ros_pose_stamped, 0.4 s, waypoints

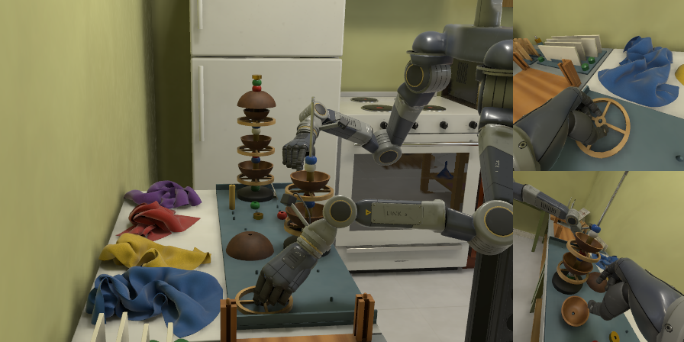R 456 -93 153, 7 43 -90, 52 76 40, 23, tips 14 20 124, 15 73 125, 7 43 74, -10 40 66, -21 39 60. L 613 320 25, 30 -30 -90, -71 -71 0, 9, tips 16 -29 125, 15 -62 125, 6 -44 73, -10 -40 65, -21 -39 59. Base. Camera 747 1347 601, -11 -95 -28, -99 11 1
right_pose: {position: {x: 0.4564, y: -0.0935, z: 0.1533}, orientation: {x: -0.269, y: -0.937, z: -0.221, w: 0.024}}
right_gripper: {position: 0.0227}
right_thumb: {thumb_x: 0.0145, thumb_y: 0.0205, thumb_z: 0.1239}
right_index: {index_x: 0.0153, index_y: 0.0731, index_z: 0.1252}
right_middle: {middle_x: 0.0067, middle_y: 0.0432, middle_z: 0.0737}
right_ring: {ring_x: -0.0100, ring_y: 0.0401, ring_z: 0.0658}
right_little: {little_x: -0.0212, little_y: 0.0390, little_z: 0.0596}
left_pose: {position: {x: 0.6126, y: 0.3196, z: 0.0246}, orientation: {x: 0.902, y: -0.373, z: 0.201, w: 0.084}}
left_gripper: {position: 0.0093}
left_thumb: {thumb_x: 0.0162, thumb_y: -0.0287, thumb_z: 0.1246}
left_index: {index_x: 0.0153, index_y: -0.0624, index_z: 0.1252}
left_middle: {middle_x: 0.0064, middle_y: -0.0437, middle_z: 0.0732}
left_ring: {ring_x: -0.0100, ring_y: -0.0403, ring_z: 0.0654}
left_little: {little_x: -0.0212, little_y: -0.0392, little_z: 0.0589}
base: {forward: 0.0000, left: 0.0000, turn_left: 0.000}

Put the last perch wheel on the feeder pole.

right_pose: {position: {x: 0.4443, y: -0.1329, z: 0.0953}, orientation: {x: -0.163, y: -0.943, z: -0.289, w: -0.035}}
right_gripper: {position: 0.0228}
right_thumb: {thumb_x: 0.0146, thumb_y: 0.0203, thumb_z: 0.1239}
right_index: {index_x: 0.0153, index_y: 0.0729, index_z: 0.1252}
right_middle: {middle_x: 0.0067, middle_y: 0.0432, middle_z: 0.0738}
right_ring: {ring_x: -0.0100, ring_y: 0.0406, ring_z: 0.0654}
right_little: {little_x: -0.0210, little_y: 0.0389, little_z: 0.0595}
left_pose: {position: {x: 0.6125, y: 0.3203, z: 0.0227}, orientation: {x: 0.902, y: -0.373, z: 0.200, w: 0.082}}
left_gripper: {position: 0.0000}
left_thumb: {thumb_x: 0.0161, thumb_y: -0.0444, thumb_z: 0.1206}
left_index: {index_x: 0.0172, index_y: -0.0489, index_z: 0.1213}
left_middle: {middle_x: 0.0064, middle_y: -0.0437, middle_z: 0.0691}
left_ring: {ring_x: -0.0099, ring_y: -0.0399, ring_z: 0.0602}
left_little: {little_x: -0.0200, little_y: -0.0392, little_z: 0.0550}
